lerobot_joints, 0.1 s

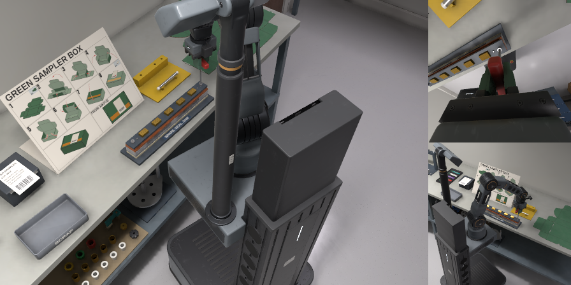R joints 15 11 120 0 49 165, 417 -96 174, -1 0 -100, -1 -100 0, 17. Torso joints 490. Base. Camera -544 569 1168, 50 -38 -77, -59 -81 2
{"j1.pos": 15.1, "j2.pos": 10.7, "j3.pos": 120.3, "j4.pos": 0.0, "j5.pos": 49.5, "j6.pos": 165.4, "grip.pos": 18, "t1.pos": 489.9, "forward.pos": 0.0, "left.pos": 0.0, "turn_left.pos": 0.0}

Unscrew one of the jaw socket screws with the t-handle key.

{"j1.pos": 15.0, "j2.pos": 10.8, "j3.pos": 120.3, "j4.pos": -0.2, "j5.pos": 49.3, "j6.pos": 140.6, "grip.pos": 1, "t1.pos": 489.7, "forward.pos": 0.0, "left.pos": 0.0, "turn_left.pos": 0.0}
